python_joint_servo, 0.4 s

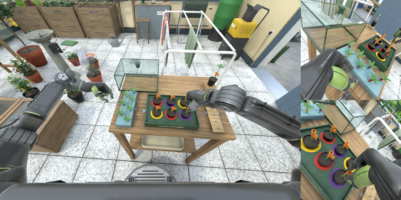R joints 44 61 -49 137 46 -78 49, 401 -190 106, 2 1 -100, 96 28 2, 0, tips 16 35 124, 17 55 126, 6 45 63, -10 42 56, -22 42 51. L joints 42 46 -34 71 114 -83 -5, 474 227 89, -55 -65 -53, -81 57 14, 10, tips 15 -29 124, 16 -64 125, 6 -43 75, -10 -40 66, -21 -39 60. Torso joints 427. Base. Head 0 52. Camera 98 0 550, 62 0 -78, 0 -100 0
right.servo_j([0.767, 1.062, -0.854, 2.383, 0.801, -1.369, 0.861])
right.gripper.move(0.000)
right.move_thumb(0.016, 0.035, 0.124)
right.move_index(0.017, 0.055, 0.126)
right.move_middle(0.006, 0.045, 0.063)
right.move_ring(-0.010, 0.042, 0.056)
right.move_little(-0.022, 0.042, 0.051)
left.servo_j([0.735, 0.809, -0.600, 1.235, 1.986, -1.442, -0.091])
left.gripper.move(0.010)
left.move_thumb(0.015, -0.029, 0.124)
left.move_index(0.016, -0.064, 0.125)
left.move_middle(0.006, -0.043, 0.075)
left.move_ring(-0.010, -0.040, 0.066)
left.move_little(-0.021, -0.039, 0.060)
torso.move(0.427)
base.move(0.000, 0.000, 0.000)
head.move(-0.001, 0.899)

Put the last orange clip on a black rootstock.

right.servo_j([0.753, 1.063, -0.860, 2.380, 0.785, -1.357, 0.862])
right.move_thumb(0.017, 0.049, 0.120)
right.move_index(0.019, 0.041, 0.121)
right.move_ring(-0.010, 0.042, 0.057)
right.move_little(-0.022, 0.042, 0.050)
left.move_index(0.015, -0.064, 0.125)
left.move_middle(0.006, -0.044, 0.075)
head.move(0.000, 0.898)
